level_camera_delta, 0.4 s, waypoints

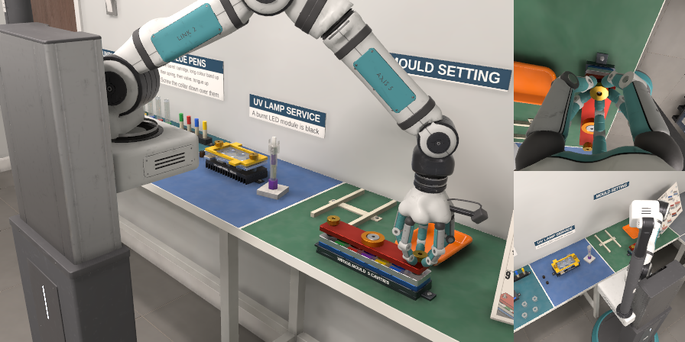R 334 548 918, 1 100 1, -100 1 1, 24, tips 0 -20 147, 19 -7 146, 12 16 146, -12 16 147, -20 -6 147. Base. Camera 633, 0 37 93, 100 -1 0

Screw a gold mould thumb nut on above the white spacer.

R500500500499478500501t500499500i501499500m501500500r499501500l499500500 B500500500
